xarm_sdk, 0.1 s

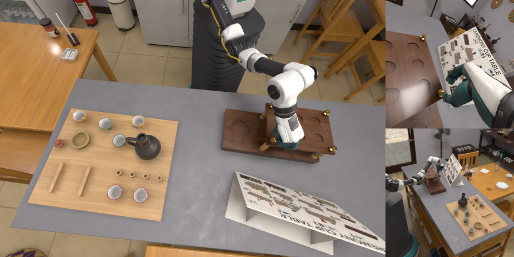R 714 -207 197, 0 -1 -100, 99 17 0, 32, tips 15 23 124, 24 70 125, 6 71 125, -10 40 66, -22 39 60. Base. Camera 783 -604 791, -36 19 -91, 41 91 3
arm.set_servo_cartesian([714.0, -207.2, 197.0, -180.0, 0.3, 99.8])
arm.set_gripper_position(282)
arm.move_thumb(14.7, 23.4, 124.1)
arm.move_index(24.0, 69.8, 124.8)
arm.move_middle(6.1, 70.6, 125.3)
arm.move_ring(-10.2, 40.5, 65.7)
arm.move_little(-21.5, 38.7, 59.6)
base.move(0.0, 0.0, 0.0)

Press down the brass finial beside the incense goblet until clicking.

arm.set_servo_cartesian([726.0, -206.2, 196.9, -180.2, 0.0, 99.7])
arm.set_gripper_position(283)
arm.move_thumb(14.7, 22.9, 124.1)
arm.move_index(24.0, 69.7, 124.8)
arm.move_middle(6.1, 71.2, 125.3)
arm.move_ring(-10.3, 40.2, 65.8)
arm.move_little(-21.2, 38.8, 59.8)
base.move(0.0, 0.1, 0.0)
